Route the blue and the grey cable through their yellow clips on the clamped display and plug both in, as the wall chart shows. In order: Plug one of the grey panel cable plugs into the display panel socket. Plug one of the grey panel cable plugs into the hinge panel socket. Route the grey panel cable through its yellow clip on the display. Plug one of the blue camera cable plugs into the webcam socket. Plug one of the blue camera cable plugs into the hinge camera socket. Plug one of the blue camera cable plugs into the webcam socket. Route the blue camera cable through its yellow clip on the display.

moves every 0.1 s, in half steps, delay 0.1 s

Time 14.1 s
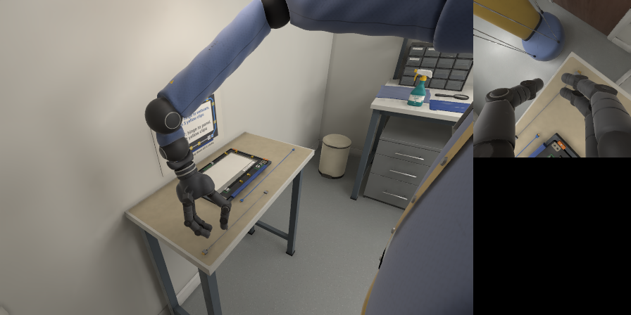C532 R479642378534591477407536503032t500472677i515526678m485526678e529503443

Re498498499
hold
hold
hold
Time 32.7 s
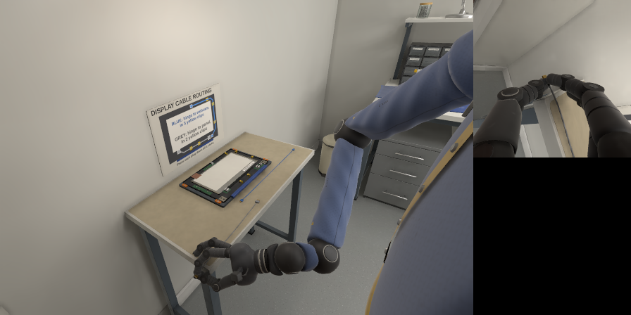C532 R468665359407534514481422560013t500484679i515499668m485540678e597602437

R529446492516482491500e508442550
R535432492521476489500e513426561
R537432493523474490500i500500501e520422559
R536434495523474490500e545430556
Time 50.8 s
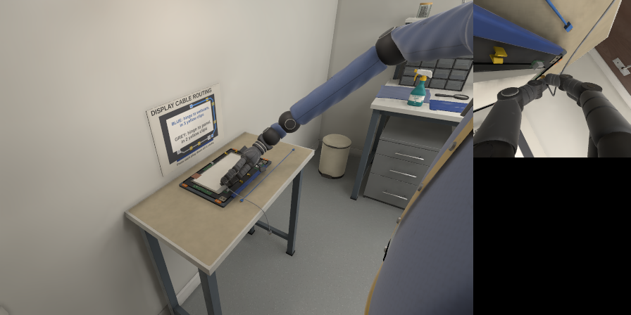C532 R485650444427544448522443421014t500482680i515497669m485540678e633538470

R499498497
hold
hold
hold
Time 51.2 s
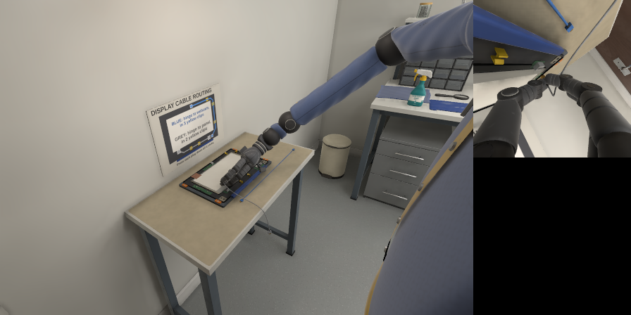C532 R485650444427544448522444420014t500482680i515497669m485540678e633538470

hold
R501496498
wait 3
R500502496498498499500
R498508495494496500500
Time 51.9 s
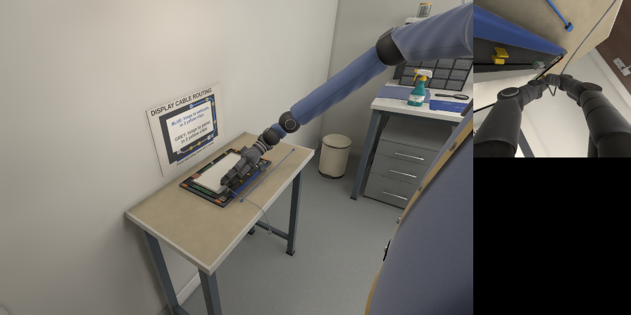C532 R485650444427544448522443421014t500482680i515497669m485540678e632538470

R496512494493496502500
R496510494496496500500
R500506496
hold
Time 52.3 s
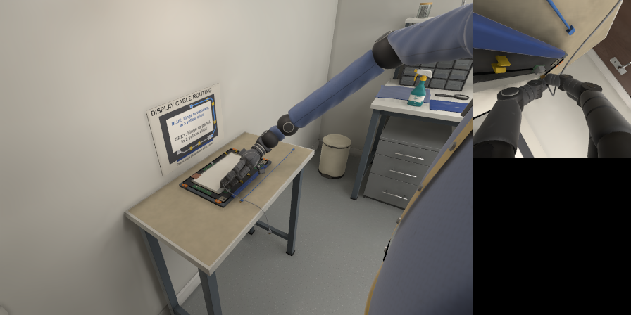C532 R485653444428542444524440423014t500482680i515497669m485540678e630541470

R501498496500500500500
hold
hold
R499500497
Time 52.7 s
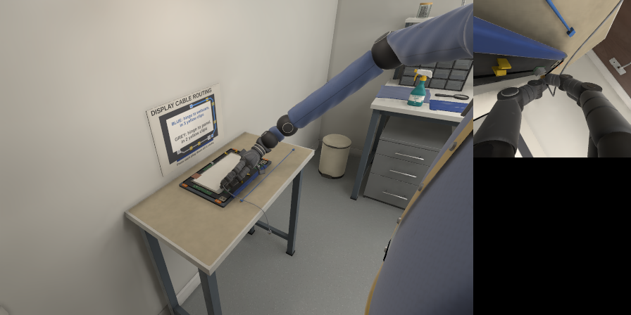C532 R485653443429542444525440424014t500482680i515497669m485540678e630541470

R500504496
hold
hold
hold
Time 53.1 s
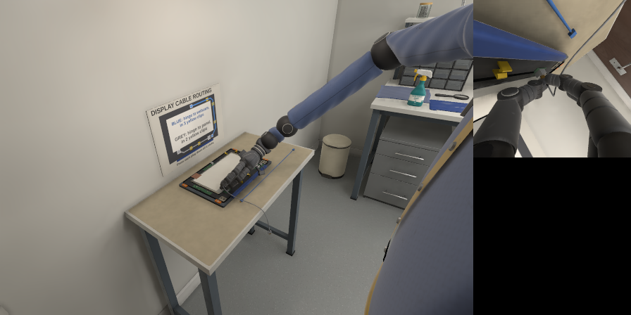C532 R485654443429542444525440424014t500482680i515496669m485540678e629541470

hold
hold
hold
hold
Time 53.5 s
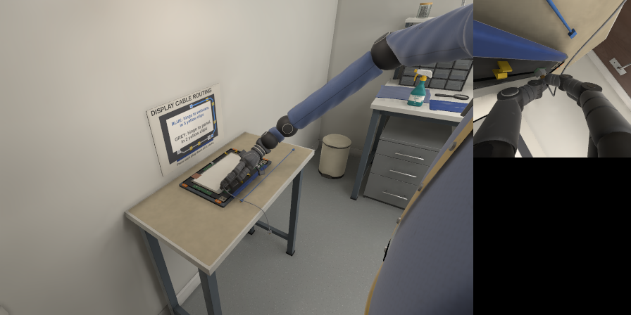C532 R485654443429542444525440424014t500482680i515496669m485540678e629541470

hold
R501502496
R501504496
hold
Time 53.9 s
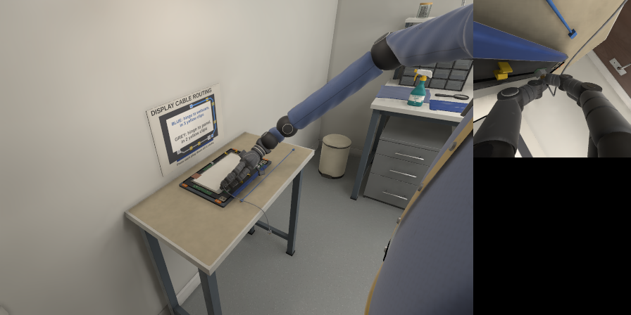C532 R485654443429542444525440424013t500483680i515496669m485540678e629542470

Ri500499498
Ri500499496
hold
Ri500497495
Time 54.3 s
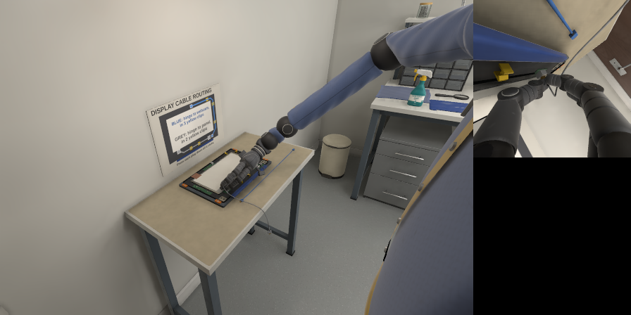C532 R485655443429542444525440424013t500484679i515498667m485540678e629542470

Ri500494496
Ri500492497
hold
hold
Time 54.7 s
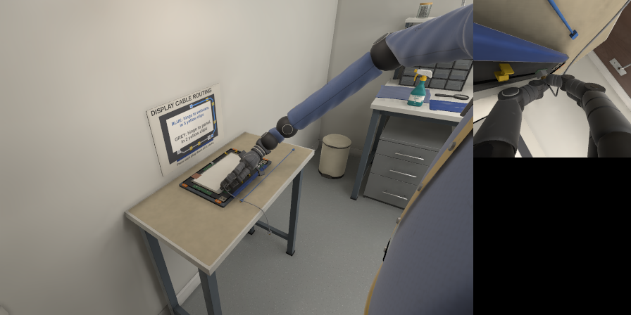C532 R485655443429542444525441424012t500485679i515498666m485540678e629542470

hold
R501502496
hold
R501502496
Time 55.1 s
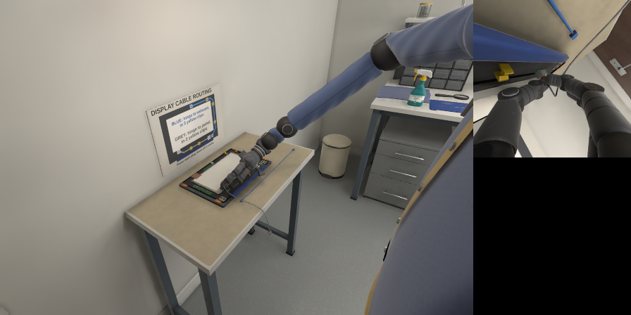C532 R485655443429542444525441424013t500484679i515498667m485540678e629542470

hold
hold
hold
R501504496
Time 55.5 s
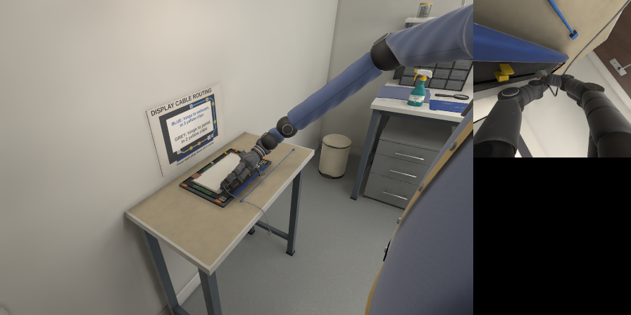C532 R485655443429542444525441424013t500484679i515498667m485540678e629542470

hold
hold
hold
R503500497
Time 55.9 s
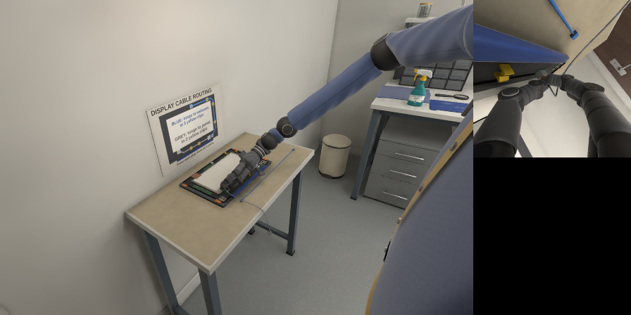C532 R485655443429542444525441424012t500484679i515498667m485540678e629542470

hold
hold
R505500498
hold
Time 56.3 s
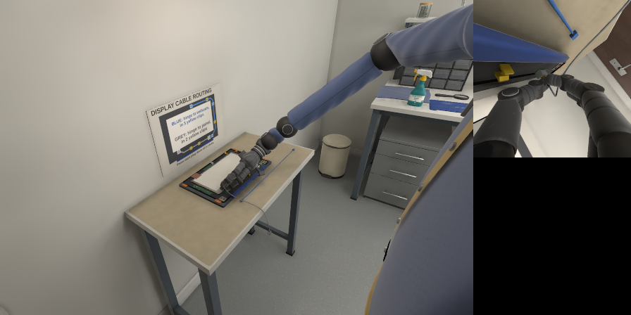C532 R485655443429542444525441424012t500484679i515498667m485540678e629542470

hold
R505502498
hold
hold
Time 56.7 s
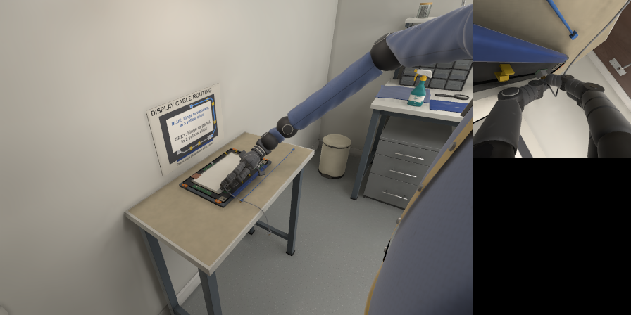C532 R485655443429542444525441424013t500484679i515498667m485540678e629542470

hold
R505504498
R505506498
Ri500498500
Ri500496500
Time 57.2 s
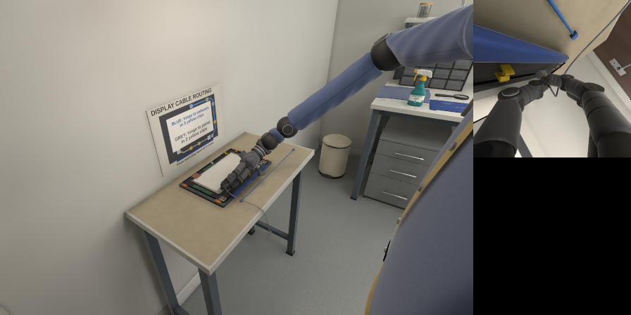C532 R485655443428542444525441424012t500485679i515498667m485540678e629542470

Ri500494500
Ri500491499
Ri500489497
R505506498i500488495
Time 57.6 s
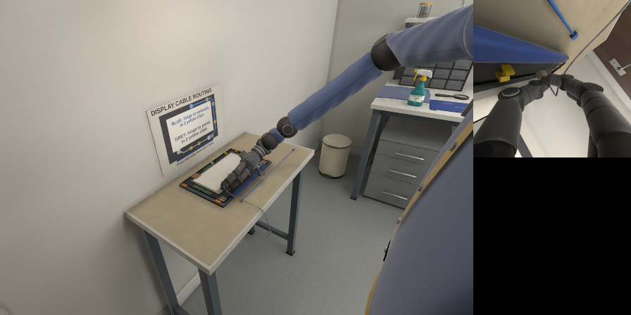C532 R485655443428542444525441424012t500484679i515498669m485540678e629542470

R503508497i500487493
hold
hold
hold
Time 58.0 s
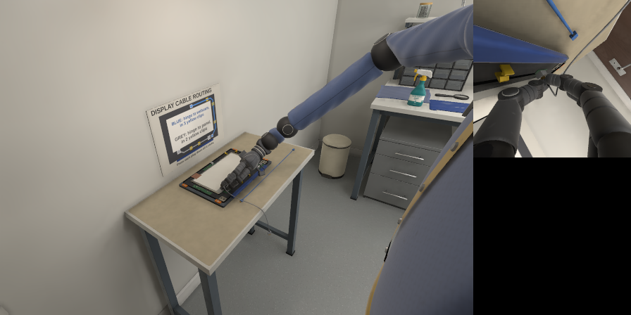C532 R485655443428542444525441424012t500484680i515497669m485540678e629542470

R503506497
R503502497
R501502496501500496500
R501502496504500495500
R501502496507500494500
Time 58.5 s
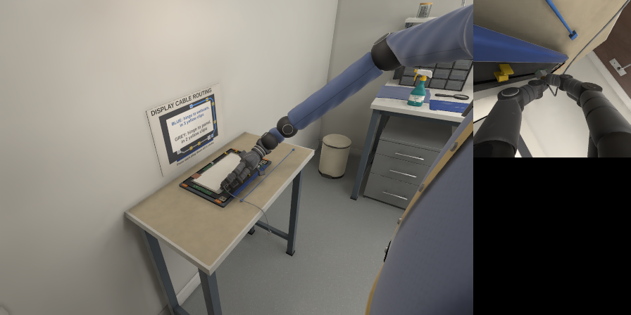C532 R485655443429543444525441423013t500483680i515497668m485540678e629542470

R501502496509500493500
R501502496509500493500
R501502496507500492500
hold
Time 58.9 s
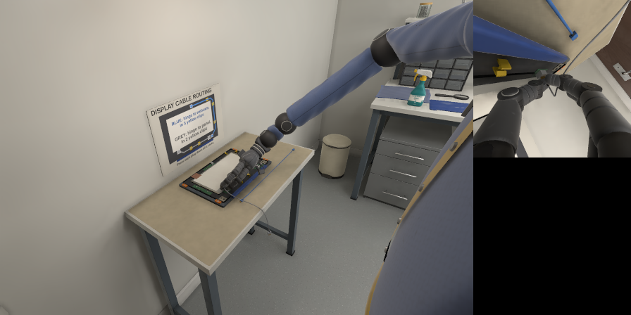C532 R485655443431549447522445420013t500483680i515497668m485540678e628538471

hold
hold
hold
hold
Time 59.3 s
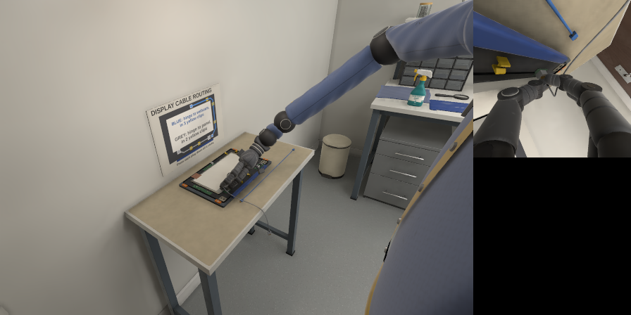C532 R485655443432550447522445419013t500483680i515496668m485540678e628537471

R503504497
R501506496
hold
hold
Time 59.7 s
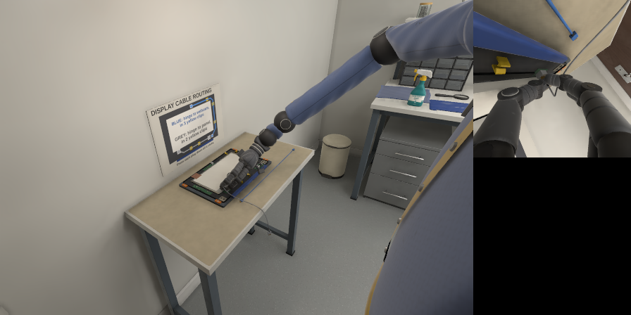C532 R485655443432550447522445419013t500483680i515497668m485540678e628538471

hold
R503502497502502501500
R503502497502500505500
R503502497503500508500
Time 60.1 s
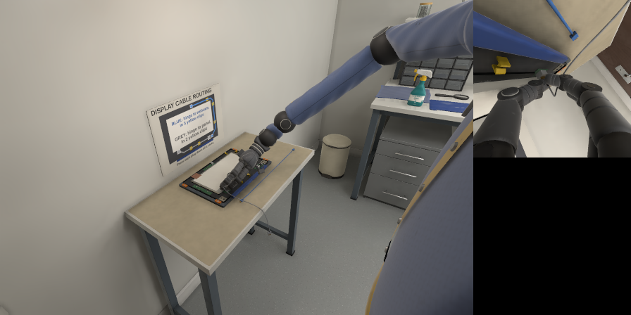C532 R485655443431551448521446419013t500483680i515496668m485540678e628538471

R505504498503500510500
R506504496502500511500
R505504498502500511500
R505504498505500510500e508510497
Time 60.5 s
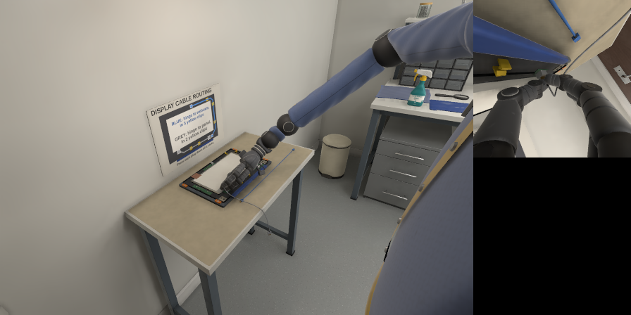C532 R485655443428547448526449418013t500483680i515496668m485540678e630540470

hold
R503502497501502503500
hold
hold
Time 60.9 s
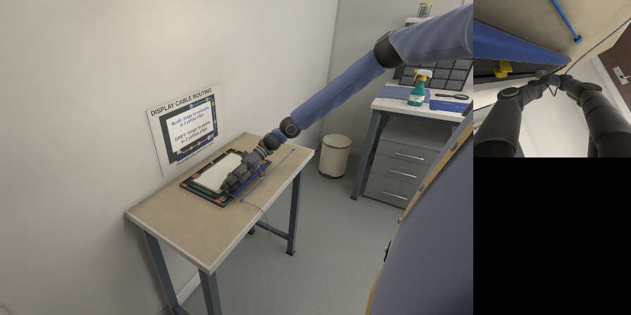C532 R485655442426544450528452417013t500483680i515496668m485540678e632540470

hold
hold
R501506498
hold
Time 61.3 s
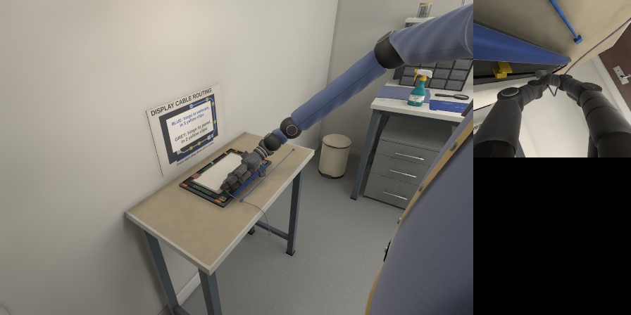C532 R485655442425544450528452417013t500483680i515496668m485540678e632541470

R503508499
hold
hold
R503506499
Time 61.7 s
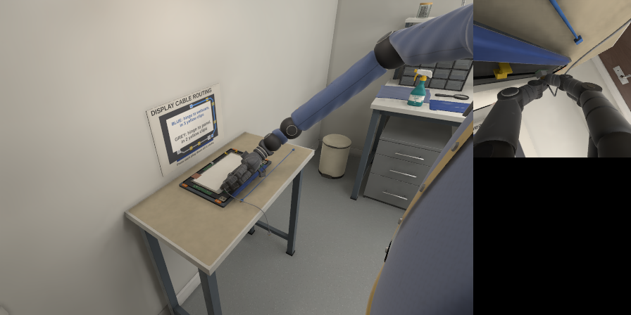C532 R485655442425544450528452417013t500483680i515496668m485540678e632541470

R501504498498500499500
R500502500495500496500
R500502500491500495500
R500502500490500494500
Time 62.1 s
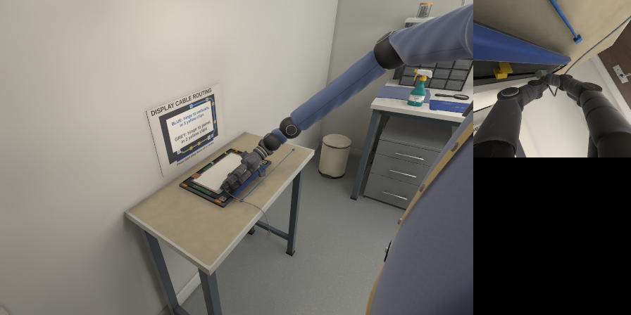C532 R485655443426544449527450418013t500483680i515496668m485540678e631541470

R502502501490500494500
R501504503488500493500
R501504503490500494500
R500504500493502497500
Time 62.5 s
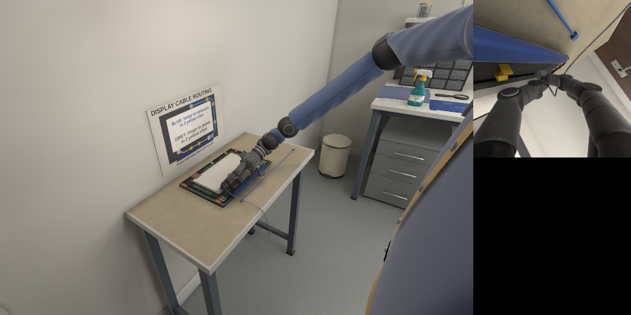C532 R485655443428542445525442423013t500483680i515496668m485540678e630542470

R503502499496506499500
R503502497498508499500
R503504497500508500500
R503504497500508500500
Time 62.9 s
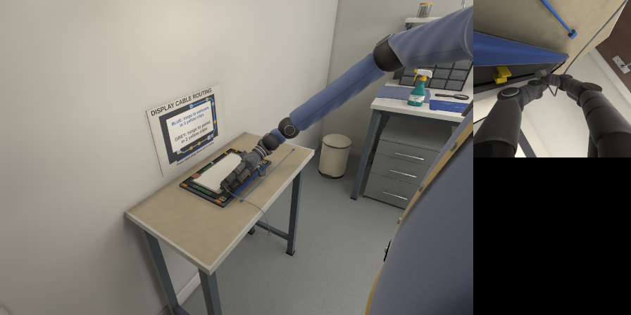C532 R485655443426542447522440423013t500483680i515496668m485540678e631543469

R503502497500508500500
R501502498501506498500
hold
hold
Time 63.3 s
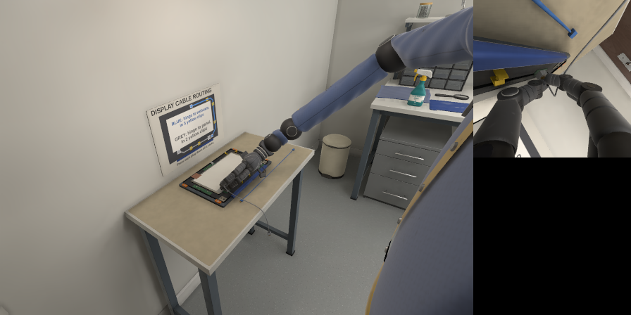C532 R485655443424542450518440422013t500483680i515496668m485540678e633544469

R503504497
R503506497
hold
hold
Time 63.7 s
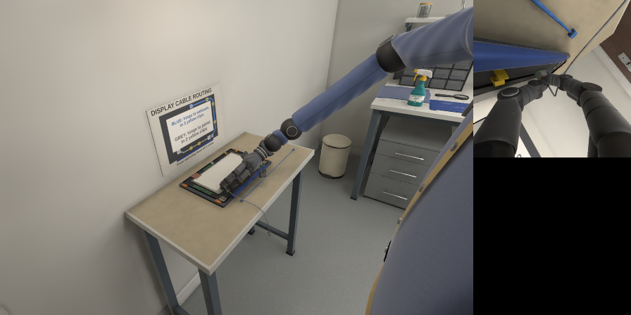C532 R485655443424542450518440422013t500483680i515496668m485540678e634544469

hold
R503508499
hold
R503508497
hold
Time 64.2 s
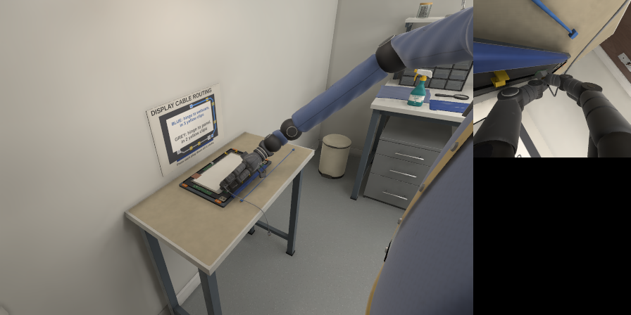C532 R485655443424542450518440422013t500483680i515497668m485540678e633544469

hold
R503508497
R503510497
hold
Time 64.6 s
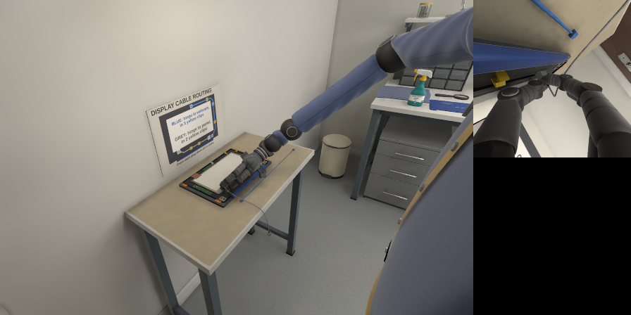C532 R485655443424542450518440422013t500483680i515497668m485540678e633544469

R503510497
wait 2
R503512497
hold
R503512497
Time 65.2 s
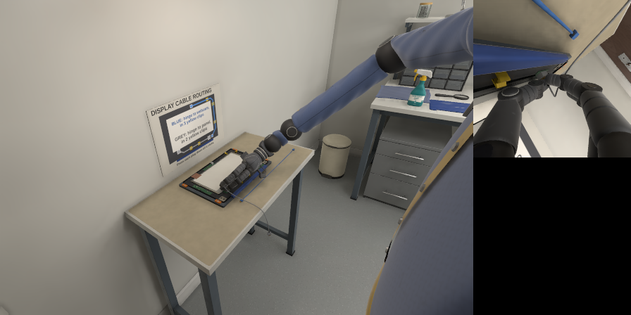C532 R485655443424542450518441422012t500484679i515497669m485540678e633544469

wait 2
R503514497
R503516497
hold
Ri500498498
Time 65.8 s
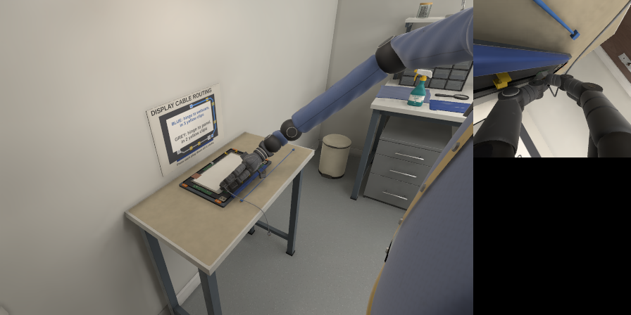C532 R485656444424542450519441422012t500485679i515498669m485540678e633545469

Ri500497496
R504514495i500495495
Ri500491494
Ri500486494
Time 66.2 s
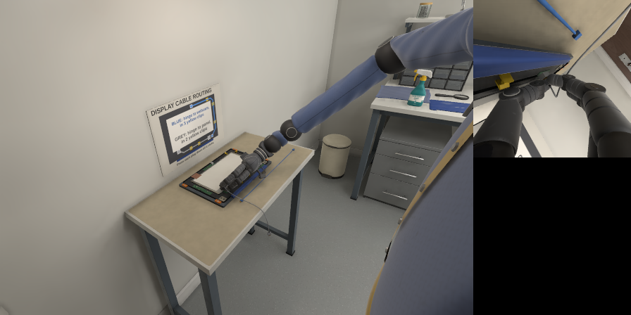C532 R484656444424542451518441422011t500487678i515501667m485540678e633545469

Ri500487496
R505512493i500489498
R505514493i500489499
R505516493i500488498
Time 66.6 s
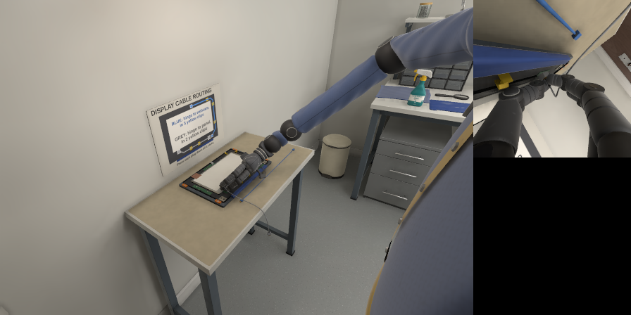C532 R484656444424542451519441422011t500486679i515499668m485540678e633545469

hold
Ri500486494
Ri500485492
Ri500483490
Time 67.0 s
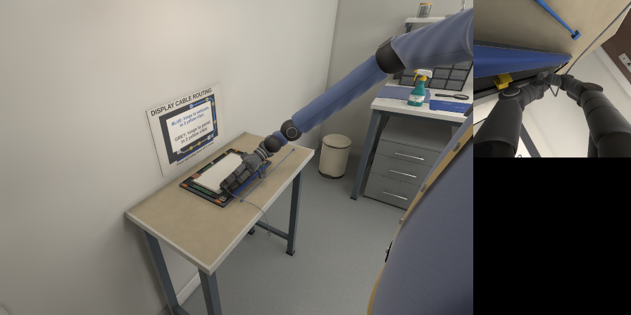C532 R485656444424542451519441422011t500486679i515498669m485540678e633545469

Ri500483488
Ri500483488
R504512495i500482487e494504500
R504508495i500483488e496502500
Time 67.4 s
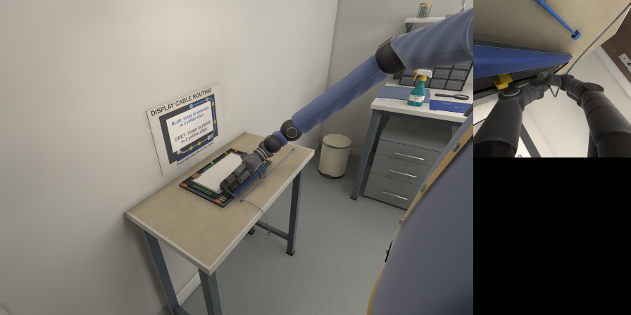C532 R484656444424542451519441421011t500486679i515498668m485540678e633545469

R504502495e498502499
R504500495e498504499
R503498497e498502499
Re496502500
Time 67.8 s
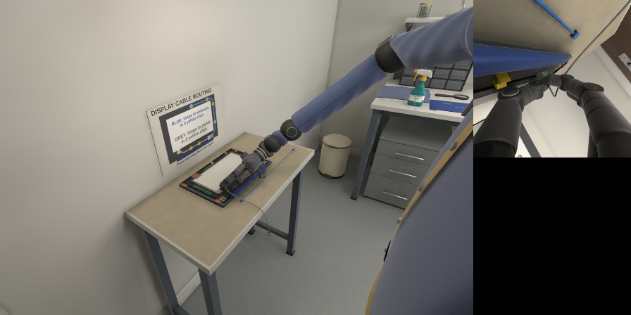C532 R484656443424542450518440422012t500485679i515498667m485540678e633544469

Ri500484489
Ri500484490
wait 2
Rt500485499i500489495
Rt500490496i500491496
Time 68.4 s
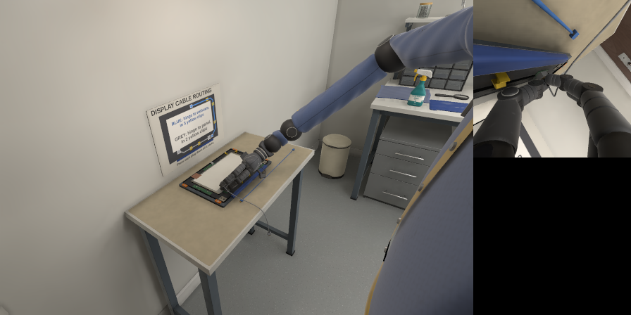C532 R485655443424542450518440422013t500484679i515497668m485540678e633544469

Rt500490496i500494498
Rt500488496i500500501
Rt500482499i500505503
Rt500474502i500510504
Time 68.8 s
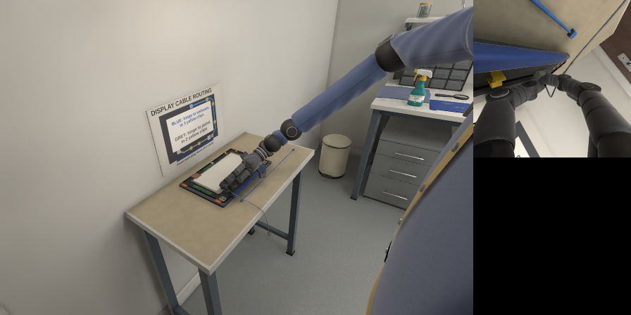C532 R485655443424542450518441422020t500475674i515494667m485540678e633543469

Rt500470505i500513504
Rt500477506i500512503
Rt500483506i500501500
Rt500488506i500495498
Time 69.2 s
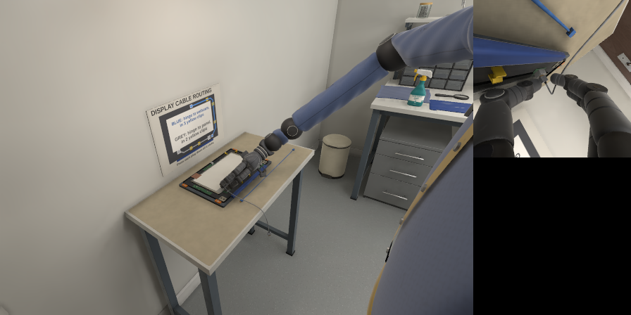C532 R485654443424542450519441421032t500469674i515507672m485540678e633543469

Rt500491506i500492498
Rt500491506i500494498
Rt500487506
R497502490t500480505i500497499
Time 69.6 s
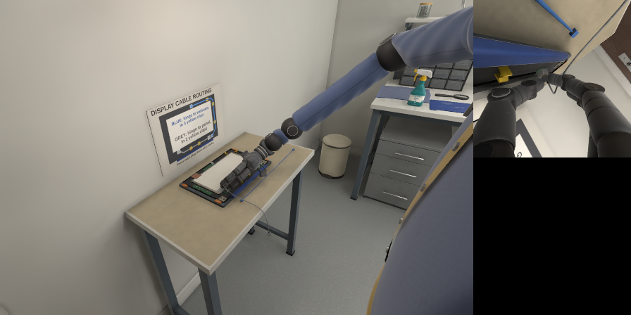C532 R485654444424542451518441421024t500474678i515501670m485540678e633543469

R495496490t500473504i500496498
R495498492501500496500t500471501
R496502494507500492500t500476500i500499500
R499506497510500491500t500481498i500501501
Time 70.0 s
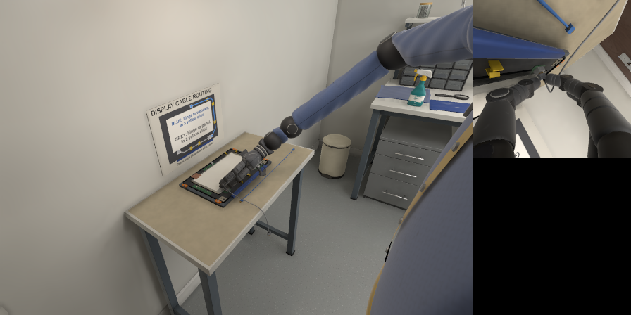C532 R484653443424544452518442420031t500465680i515497668m485540678e634542470

R500508500510500491500t500484497
R503508499505500491500t500489497
R503508499t500493500i500501500
Rt500499503i500502500
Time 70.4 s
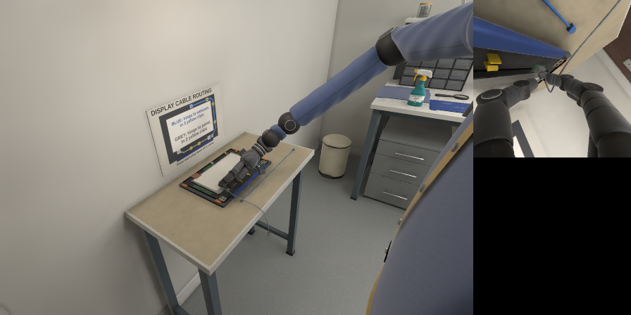C532 R484653443426550454515446417035t500462675i515499669m485540678e632538470

Rt500500504i500502499
hold
Rt500515500i500494495
Rt500516501i500495498
